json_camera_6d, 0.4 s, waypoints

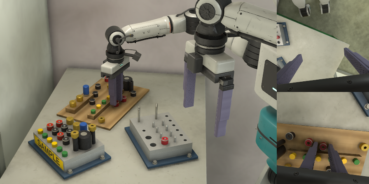R -84 29 1754, -1 88 48, -48 41 -77, 32. L 150 55 1062, -1 88 47, 40 44 -80, 128. Base. Camera 894, 1 -88 -47
{"right": {"position": [-0.084, 0.029, 1.754], "rotation": [0.875, 0.237, -0.422, -0.484, 0.414, -0.771], "gripper": 0.032}, "left": {"position": [0.150, 0.055, 1.062], "rotation": [0.915, -0.182, 0.361, 0.404, 0.437, -0.804], "gripper": 0.128}, "base": [0.000, 0.000, 0.000]}

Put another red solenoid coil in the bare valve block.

{"right": {"position": [-0.085, 0.037, 1.758], "rotation": [0.875, 0.237, -0.422, -0.484, 0.407, -0.775], "gripper": 0.011}, "left": {"position": [0.150, 0.055, 1.062], "rotation": [0.915, -0.182, 0.361, 0.404, 0.437, -0.804], "gripper": 0.128}, "base": [0.000, 0.000, 0.000]}
